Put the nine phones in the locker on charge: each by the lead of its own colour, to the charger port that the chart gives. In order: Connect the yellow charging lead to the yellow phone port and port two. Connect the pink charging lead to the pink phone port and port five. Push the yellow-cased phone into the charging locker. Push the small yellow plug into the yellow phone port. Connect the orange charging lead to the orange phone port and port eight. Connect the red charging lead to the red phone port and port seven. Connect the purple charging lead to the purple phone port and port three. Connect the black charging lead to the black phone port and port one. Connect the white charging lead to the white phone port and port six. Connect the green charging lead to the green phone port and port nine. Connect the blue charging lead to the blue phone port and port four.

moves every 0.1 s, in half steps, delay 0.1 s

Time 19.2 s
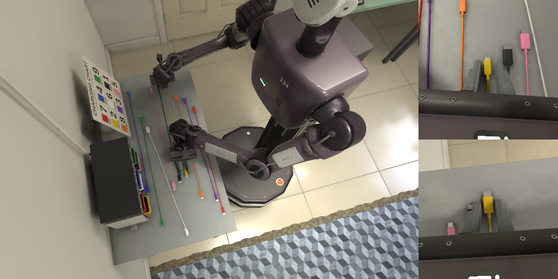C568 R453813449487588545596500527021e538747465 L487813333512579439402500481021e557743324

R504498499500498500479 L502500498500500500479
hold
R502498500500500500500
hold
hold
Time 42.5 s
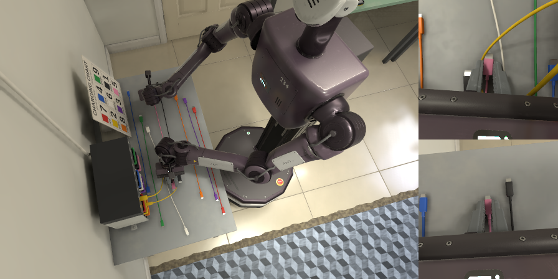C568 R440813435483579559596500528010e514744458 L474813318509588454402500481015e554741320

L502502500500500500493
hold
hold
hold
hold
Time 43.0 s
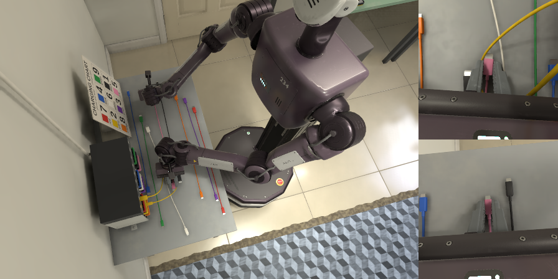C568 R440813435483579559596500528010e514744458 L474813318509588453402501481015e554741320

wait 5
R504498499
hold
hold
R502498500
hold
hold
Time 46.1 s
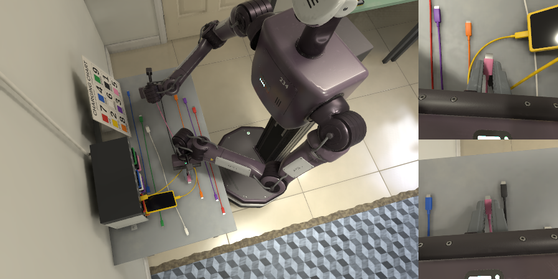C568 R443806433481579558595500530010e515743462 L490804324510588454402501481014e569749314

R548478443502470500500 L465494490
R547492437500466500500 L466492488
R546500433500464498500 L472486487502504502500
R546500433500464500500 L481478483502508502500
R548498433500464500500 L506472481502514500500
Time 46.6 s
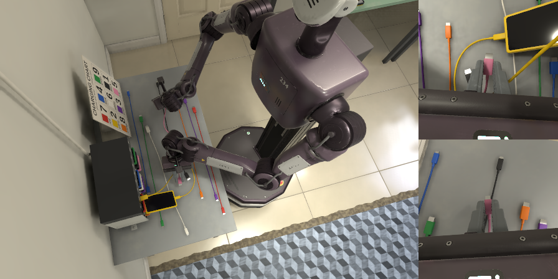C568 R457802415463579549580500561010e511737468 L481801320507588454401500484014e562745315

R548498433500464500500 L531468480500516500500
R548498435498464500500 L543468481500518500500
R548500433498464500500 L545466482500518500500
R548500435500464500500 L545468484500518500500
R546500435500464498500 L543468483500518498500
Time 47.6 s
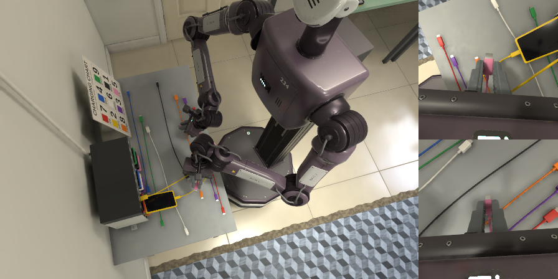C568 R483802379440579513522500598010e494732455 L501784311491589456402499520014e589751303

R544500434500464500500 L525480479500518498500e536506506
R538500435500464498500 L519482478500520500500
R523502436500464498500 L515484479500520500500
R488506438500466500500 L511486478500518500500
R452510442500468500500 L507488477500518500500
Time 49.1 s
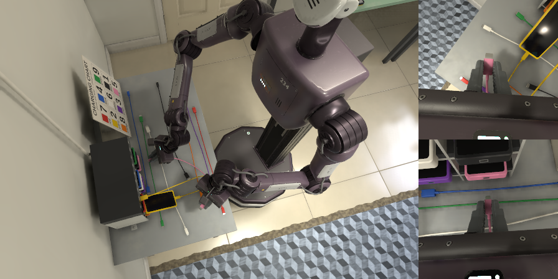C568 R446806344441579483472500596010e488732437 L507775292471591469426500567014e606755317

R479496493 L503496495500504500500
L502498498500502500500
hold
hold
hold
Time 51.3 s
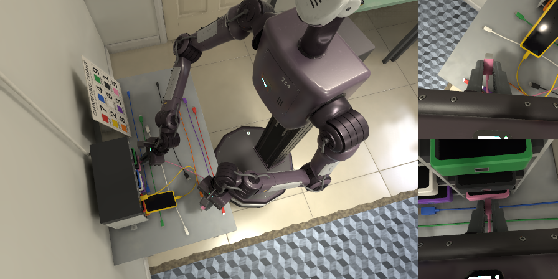C568 R440805341442580483471500596010e487732434 L507775291471591469427500569014e606756318

R486496499
hold
hold
R494496501
R500498502499502504511
R502498502
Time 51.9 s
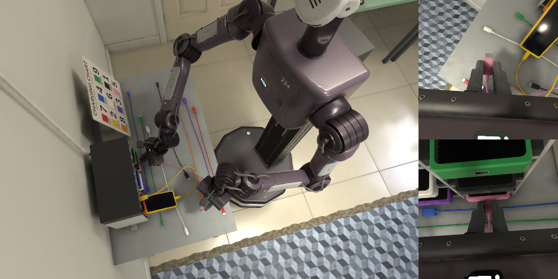C568 R440806341442579483472500596010e487732434 L507775291471591469427500569014e605756318

hold
hold
hold
hold
hold
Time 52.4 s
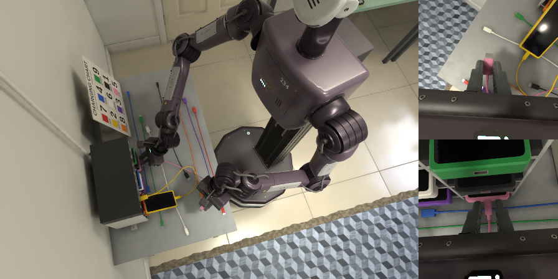C568 R440805342441579483472500596021e487731434 L507775291471591469427500569014e606756318

hold
R521482507 L489488520500508500500
R542468512 L475478539500516502500
R565472519 L468472552498518502500
R586484526e509502533 L465470556498522502500
R598492529e505498530 L460470557500524502500
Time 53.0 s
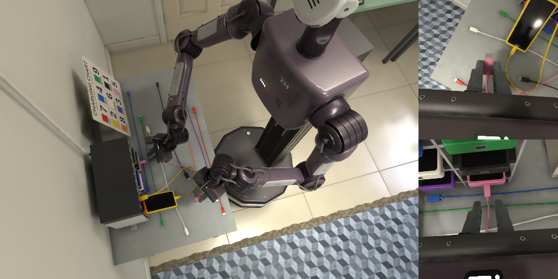C568 R450800345441579483472500596021e489732439 L501771300467590472436500577014e601756319

R600496529500500500500 L458472556500522502500
R600498527 L454474555500522502500
R600498529 L451478552500522502500
R599496533500502500500 L448480548499522504500
R593494540500504500500 L445484545499520504500
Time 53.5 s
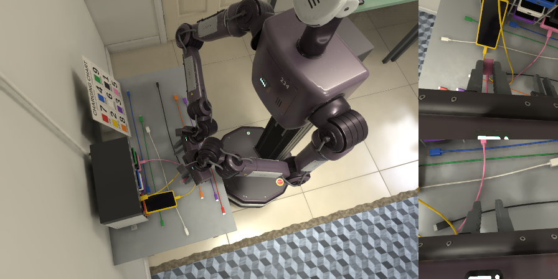C568 R480799354441579483472500596021e489730447 L486763316459589480455500590014e586755323

R574490560500512500500 L442488540500518502500
R550486579500522500500 L439492535500518502500
R515484588500530498500 L438496527502516502500
R486482589500534498500 L441498517502512502500
R471482590502534498500e538494576 L443500505500508502500
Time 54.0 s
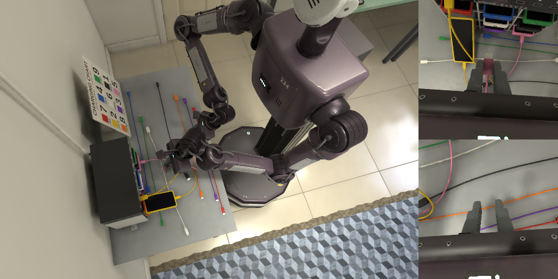C568 R489795375440580496494501600021e489725457 L469762324456589486470500595014e572751323

R464480586502536498500 L446502496
R462480584500536500500 L449502488
R463478582500536500500 L454504485
R463478582500536500500 L462508487
R465480580500534500500 L468510488
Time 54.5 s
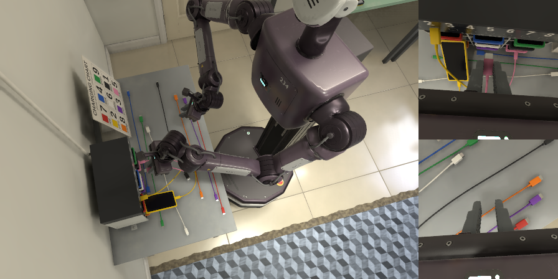C568 R478790399443581516528500596021e501721476 L454764321455588486471500596014e561746319

R470482567500528500500 L476512490
R480486551500522500500 L481512492
R490492526 L491506496
hold
hold
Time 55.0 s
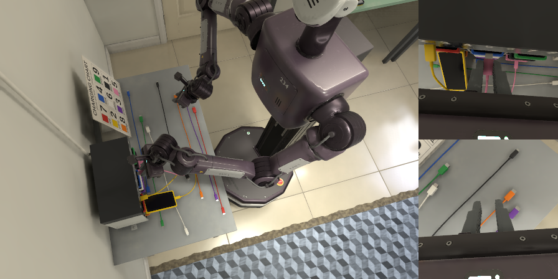C568 R473787410447581525543500590021e508720482 L449766320455588486471500596014e558744317

R502498498
hold
hold
R505500497 L504498499
L506498499
R505498497
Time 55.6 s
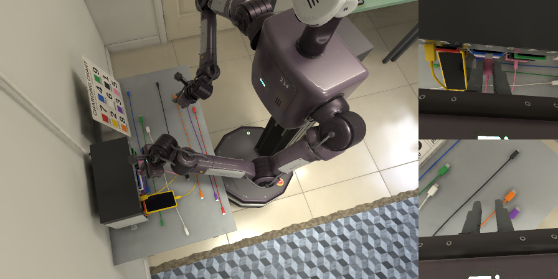C568 R473787410447581525543500590021e507720482 L450766320455588486471500596014e559744317

hold
L502498498
hold
L500498498
L495496497500502500500
L491496496
L491498496
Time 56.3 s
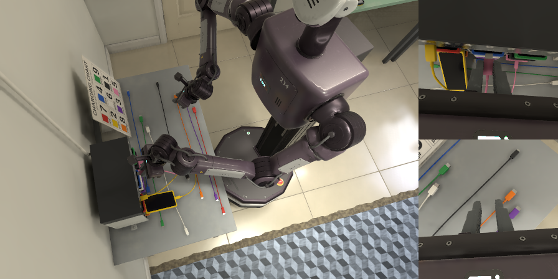C568 R473787410447581525543500590021e507720482 L449766320455588487472500596014e558743317

L489498493
L483498492
L481498494
L481498494
L483498494
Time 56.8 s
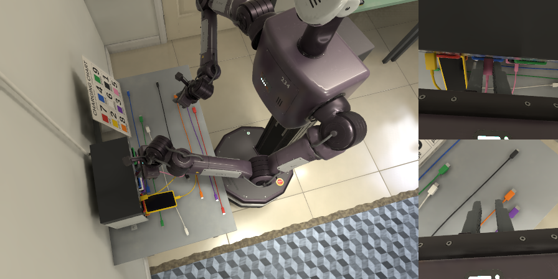C568 R473787410447581525543500590021e507720482 L446766318456589487472501596014e554741317

hold
hold
hold
L495498497
L502498498501500506510
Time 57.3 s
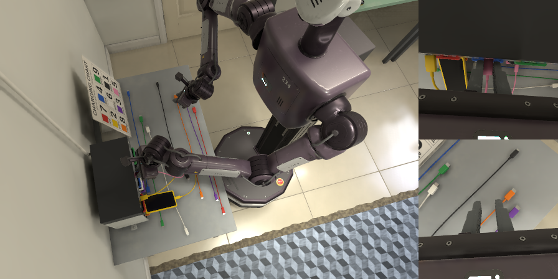C568 R474787410447581525543500590021e507720482 L446766318457589487472501596014e554740317

L504498499499500506507
L502498498499500504500
hold
hold
hold
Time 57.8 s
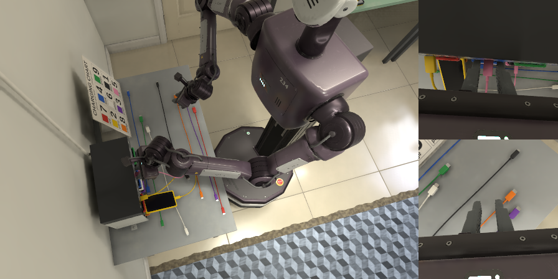C568 R473787410447581525543500590021e507720482 L445766318455588487472500596021e555742316

hold
hold
hold
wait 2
L523480505
L545466510500500500519
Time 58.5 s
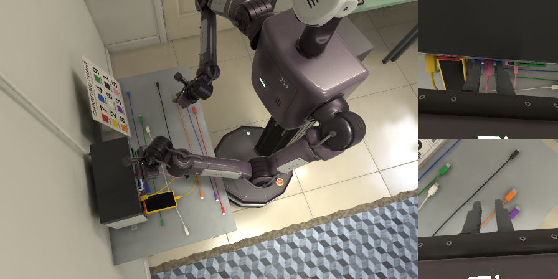C568 R473787410447581525543500590021e507720482 L446766318455588487472500596021e557742317

L573470513500498502500
L594484511499498506500
L605494508499498506500
L608500504499498504500
L606512494500496502500e590528510
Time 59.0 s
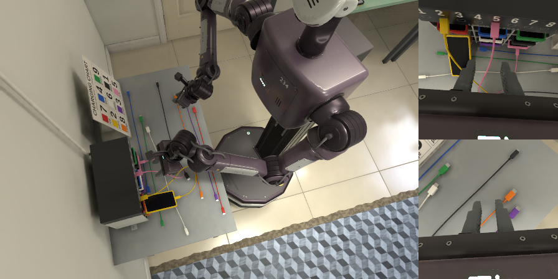C568 R473787410447581525543500590021e507720482 L469760322452586485471500596040e576753321

L603524482500496500540e592522509
R502500498 L597538469501496496540e593516507
L589546459501494494536e587510508
L574546455501494494500
L558542462501496494500
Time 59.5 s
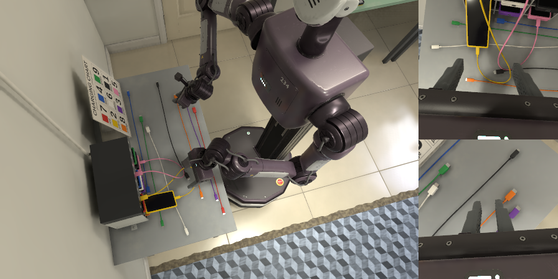C568 R473787410447581525543500590021e507720482 L494769315454587484466500594090e601757324

L534526477
hold
hold
hold
hold
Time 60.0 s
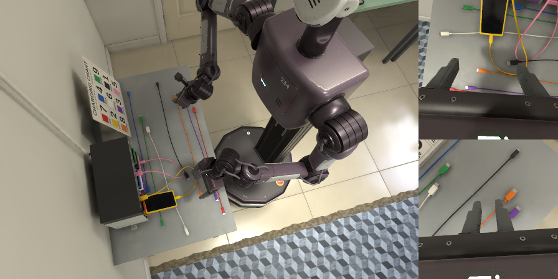C568 R473787410447581525543500590021e507720482 L500774311456588484465500594090e605757325

L498514498496500507493
L497528497494500517500
L497538495493500521500e542436325
L495542495495500523500e522416333
L495546493495500523500e498414366
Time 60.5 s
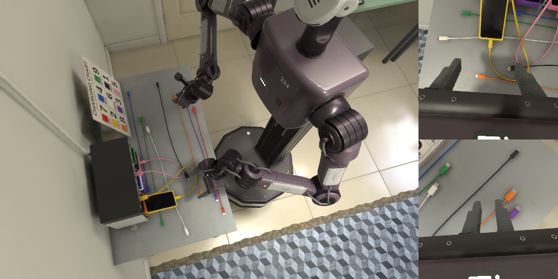C568 R473787410447581525543500590021e507720482 L498780311446582479465500594083e613744291

L492550490492500525500e486440419
L470558487489500528500e472480471
L450564484489500528500
L440556486491500522500
L441546489494500515500
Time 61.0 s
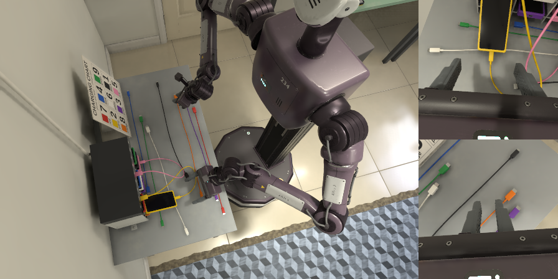C568 R473787410447581525543500590021e507720482 L490796307429565473465500594083e604740283

L448536492
L460528495
L480514497
hold
hold
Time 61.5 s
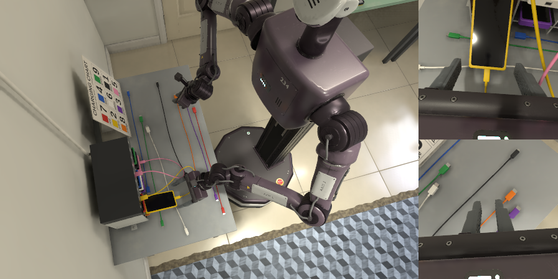C568 R473787410447581525543500590021e507720482 L479803305426561472465500593083e598743287

L495510497
L485520494
L479522493
L479520493498500500500
L483518494
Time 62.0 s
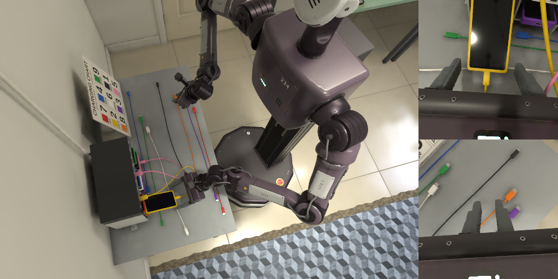C568 R473787410447581525543500590021e507720482 L475808304426561472465500594083e594745290

L489516495
L493510496
L497504497e491498496
Le493496494
hold
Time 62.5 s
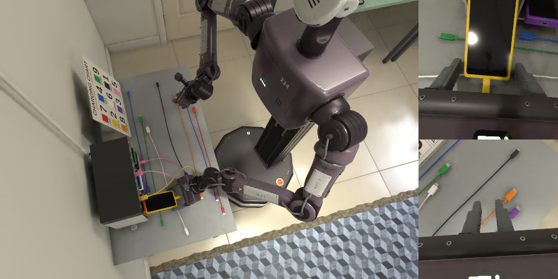C568 R473787410447581525543500590021e507720482 L472811303426561472465500594083e591745290

L502500498
L502500498500502502477
hold
L502498500500500500500
L502498500
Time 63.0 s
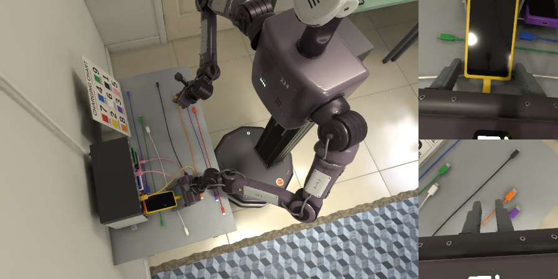C568 R473787410447581525543500590021e507720482 L472811303425561472465501594073e592745290

hold
hold
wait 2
L506490499501500496500
L508482500502502492500
L510478500502502492500
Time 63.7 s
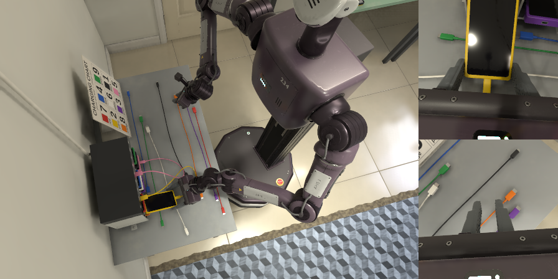C568 R473787410447581525543500590021e507720482 L472811303427562472465501594070e592745290

L510478500502502490500
L510478502503502488500
L508476500503502488500
L506478499503502486500
L506480499503502486500
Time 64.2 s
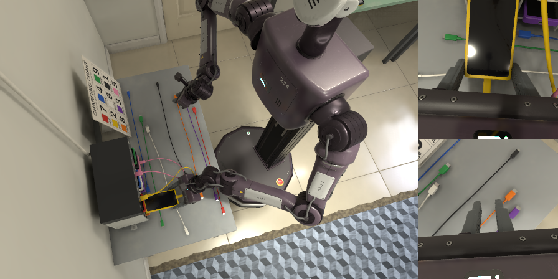C568 R473787410447581525543500590021e507720482 L475805303434571476468502595070e594743287

L506480501505502487500
L506480499503500486500
L506478499503500486500
L506480499503502486500
L504480499503502486500
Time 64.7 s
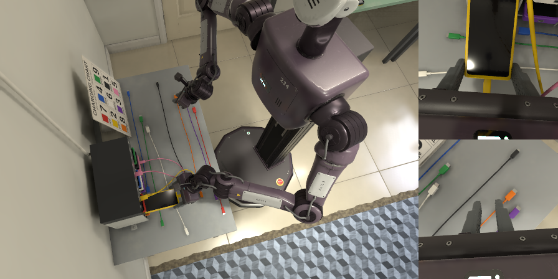C568 R473787410447581525543500590021e507720482 L476800303445581480469503595070e593746291

L500480498503502488500
L495484497503502488500
L491486494503500488500
L489484493502500490500e464504523
L489486495502500490500
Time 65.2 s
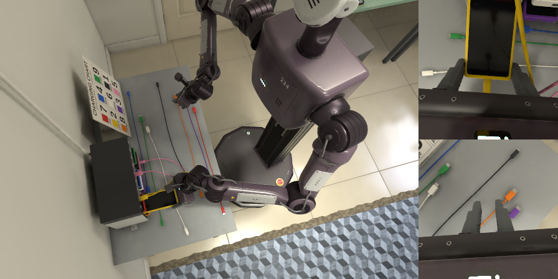C568 R473787410447581525543500590021e507720482 L474796302455588483471504596070e585749299

L487484495504502491500
L489486495504502493500
L497490497501500496500
hold
hold
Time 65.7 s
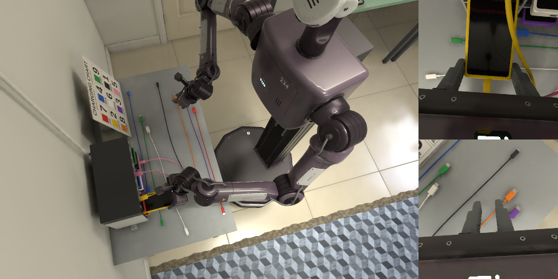C568 R473787410447581525543500590021e507720482 L471793301462591485472503596070e579749304

hold
L496502499500500500500
L493506496500500498500
L493508496
L497506497
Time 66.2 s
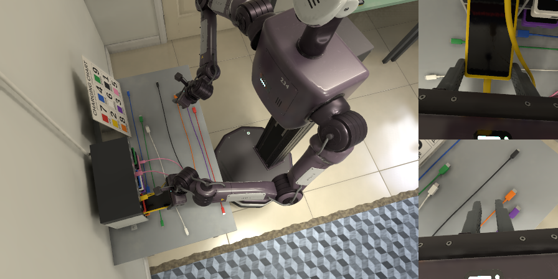C568 R473787410447581525543500590021e507720482 L470794301463592486472504596070e577749304

L500504498
L500504498
hold
L502498500
L502498500500500500500
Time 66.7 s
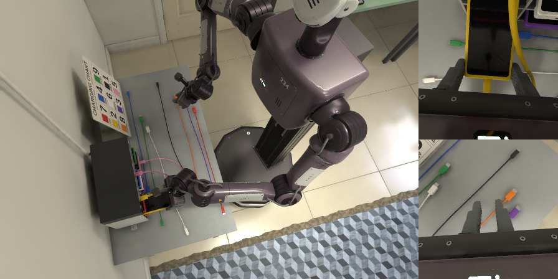C568 R473787410447581525543500590021e507720482 L469796300463592486472504596070e577748303

hold
hold
L493498496
L483498494500502502500
L479498493499502504500
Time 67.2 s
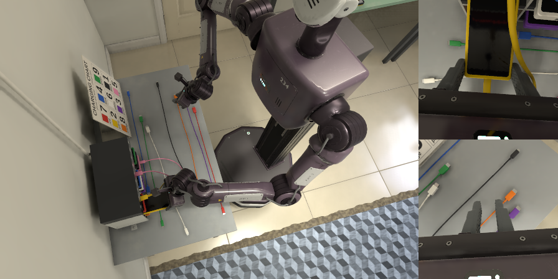C568 R473787410447581525543500590021e507720482 L468796300463592486472504596070e575747303

L479498493
L481498494499500504500
L481498494499500504500
L481498492499500504500
L481498494499500504500
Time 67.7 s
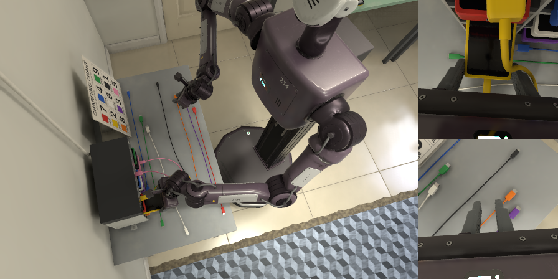C568 R473787410447581525543500590021e507720482 L462797298461591485473504596070e571745301

L483498494499500504500
L483498494499500504500
hold
hold
L500498498
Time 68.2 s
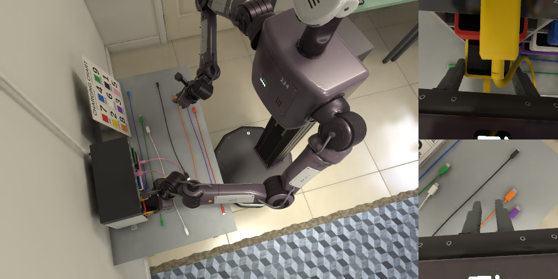C568 R473787410447581525543500590021e507720482 L458797297458589484473504596070e569744300

hold
hold
L500498498500498498512
hold
hold
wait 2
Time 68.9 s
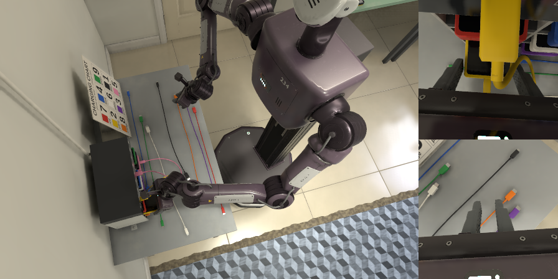C568 R473787410447581525543500590021e507720482 L457797297458589484472504596082e569743300

hold
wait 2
L508496500501500506500
L518492504499500514500
L523490505498500516500
L523488505498500518500
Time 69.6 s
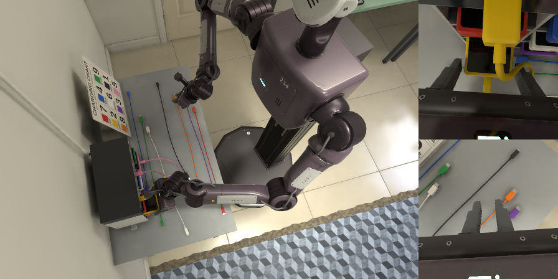C568 R473787410447581525543500590021e507720482 L459796297451586483472503596082e576745297

L521490505497500520500
L521492507497500520500
L521490507498500518500
L519490504498500518500
L512498503499500514500
